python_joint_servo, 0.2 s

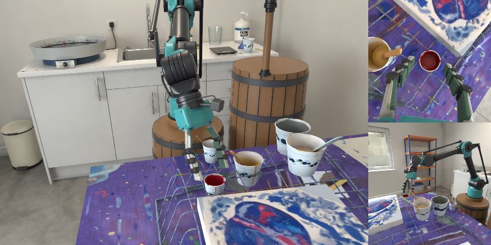R joints -80 31 106 17 69 140, 286 764 240, -20 40 -89, 89 45 0, 69. Camera 442 1366 651, -14 -90 -42, -98 17 -4
arm.servo_j([-1.391, 0.547, 1.856, 0.296, 1.200, 2.439])
arm.gripper.move(0.069)

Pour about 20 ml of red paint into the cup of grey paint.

arm.servo_j([-1.395, 0.578, 1.886, 0.304, 1.202, 2.436])
arm.gripper.move(0.065)
